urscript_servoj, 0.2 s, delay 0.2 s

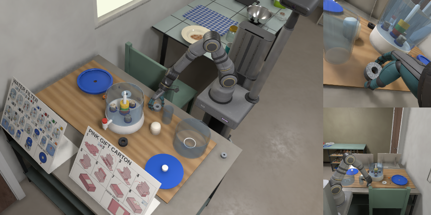R joints 53 27 -4 127 93 31 -112, 353 -254 25, 11 24 -97, 91 -42 0, 61, tips 13 3 105, 20 76 106, 6 76 106. Torso joints 488. Base. Camera 1317 350 1317, -57 -34 -75, -61 78 11
servoj([0.9282, 0.4690, -0.0689, 2.2191, 1.6295, 0.5450, -1.9558])
rq_move(63)
set_thumb([0.013, 0.003, 0.105])
set_index([0.020, 0.076, 0.106])
set_middle([0.006, 0.076, 0.106])
set_torso([0.488])
set_base([0.000, 0.000, 0.0000])

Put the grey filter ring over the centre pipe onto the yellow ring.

rq_move(102)
set_thumb([0.013, 0.007, 0.105])
set_index([0.020, 0.068, 0.106])
set_middle([0.005, 0.068, 0.106])
